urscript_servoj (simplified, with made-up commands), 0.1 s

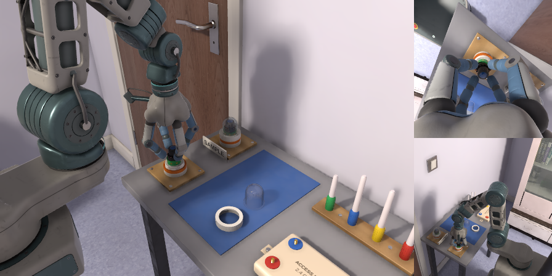R joints -5 -5 4 142 0 34 23, 464 58 73, 0 0 -100, 98 -22 0, 36, tips 0 -28 157, 27 0 157, 0 27 157, -27 0 158. Torso joints 524. Camera 75 -551 591, 52 64 -56, 75 -66 -4
servoj([-0.0899, -0.0939, 0.0623, 2.4838, 0.0050, 0.5959, 0.4045])
rq_move(198)
set_thumb([0.000, -0.028, 0.157])
set_index([0.027, 0.000, 0.157])
set_middle([0.000, 0.027, 0.157])
set_ring([-0.027, 0.000, 0.158])
set_torso([0.524])

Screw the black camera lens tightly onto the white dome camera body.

servoj([-0.0069, -0.2265, 0.0742, 2.4693, -0.0009, 0.6038, -0.0397])
set_index([0.028, 0.000, 0.157])
set_ring([-0.028, 0.000, 0.158])
